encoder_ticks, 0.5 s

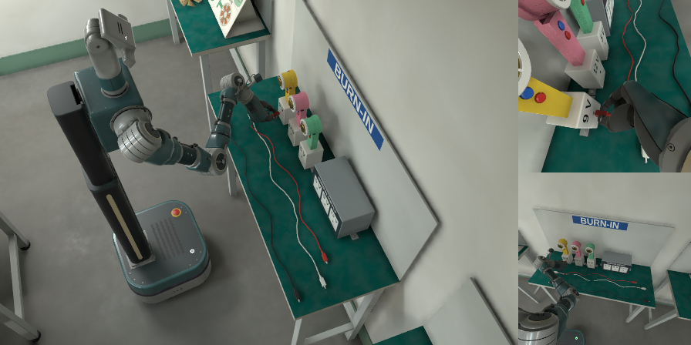R joints 35 -2 -52 82 -18 -106 166, 597 23 853, 75 9 -65, -18 -92 -34, 0, tips 13 37 124, 16 58 126, 6 45 62, -10 43 56, -22 42 51. Torso joints 711. Base. Camera 21 -1095 2396, 22 49 -84, 91 -42 0
2449,2031,1460,2979,1842,840,3932,0,13,37,124,16,58,126,6,45,62,-10,43,56,-22,42,51,711,0,0,2048

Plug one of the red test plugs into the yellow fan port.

2385,1964,1506,2915,1623,913,4017,0,18,66,111,22,28,111,6,45,62,-10,43,55,-21,41,51,711,0,0,2048
